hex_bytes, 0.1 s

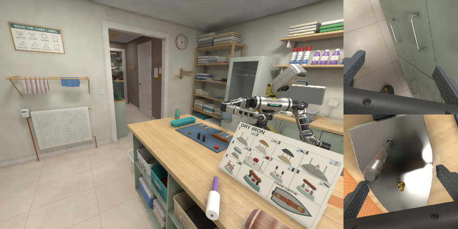R 657 501 976, -1 100 1, -30 -1 95, 110. L 1060 678 891, -35 91 -23, -93 -36 -2, 110. Base. Camera 1440, 1 29 96, 100 -4 0

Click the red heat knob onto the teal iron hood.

80180376F80080080000E800800800800800800000800800800
